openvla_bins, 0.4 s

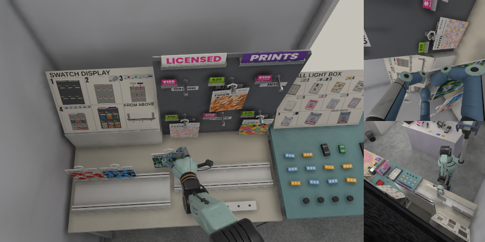R -12 103 1184, -22 -63 75, -34 77 54, 20, tips 0 14 131, 17 11 108, -16 12 107. Base. Camera 1425, 0 -41 -91

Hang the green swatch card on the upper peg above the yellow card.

193 110 99 130 129 129 45 128 128 128 128 128 128 128 128 128 128 128 128
